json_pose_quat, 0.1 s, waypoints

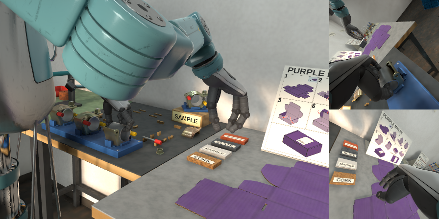R 523 -118 148, 0 0 -100, 100 0 0, 17, tips 15 31 124, 21 63 126, 4 63 126. L 315 128 56, 13 7 -99, -65 76 -3, 13, tips 17 -27 106, 17 -67 108, 6 -44 74. Base. Camera 229 -661 335, 26 93 -25, 97 -25 6
{"right": {"position": [0.523, -0.118, 0.148], "rotation": [0.001, 0.706, 0.709, -0.002], "gripper": 0.017, "thumb": [0.015, 0.031, 0.124], "index": [0.021, 0.063, 0.126], "middle": [0.004, 0.063, 0.126]}, "left": {"position": [0.315, 0.128, 0.056], "rotation": [0.073, -0.349, 0.934, 0.010], "gripper": 0.013, "thumb": [0.017, -0.027, 0.106], "index": [0.017, -0.067, 0.108], "middle": [0.006, -0.044, 0.074]}, "base": [0.000, 0.000, 0.000]}

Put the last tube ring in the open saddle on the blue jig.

{"right": {"position": [0.522, -0.117, 0.148], "rotation": [0.000, 0.707, 0.708, -0.003], "index": [0.021, 0.063, 0.125]}, "left": {"gripper": 0.022, "thumb": [0.017, -0.018, 0.107], "index": [0.016, -0.076, 0.107]}, "base": [0.001, 0.000, -0.001]}
